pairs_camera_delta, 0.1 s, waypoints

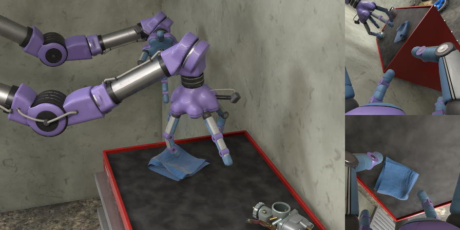R 69 75 1572, 9 87 49, -86 32 -41, 114, tips 0 -67 180, 144 0 160, 0 67 180, -141 0 161. L -30 -145 1931, 7 70 -71, -100 9 -1, 60, tips 0 40 179, 146 0 157, 0 -40 179, -146 0 158. Camera 905, 0 -88 -47

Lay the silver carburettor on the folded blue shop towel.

R: position x=+0 y=+1 z=+0 rotation rx=-0.3 ry=-0.9 rz=+0.0 grip=+64 thumb thumb_x=+0 thumb_y=-36 thumb_z=+1 index index_x=-31 index_y=+0 index_z=+18 middle middle_x=+0 middle_y=+38 middle_z=+0 ring ring_x=+28 ring_y=+0 ring_z=+17 | L: position x=+0 y=+0 z=+0 grip=+1 thumb thumb_x=+0 thumb_y=+0 thumb_z=+0 index index_x=+0 index_y=+0 index_z=+0 middle middle_x=+0 middle_y=+0 middle_z=+0 ring ring_x=+0 ring_y=+0 ring_z=+0
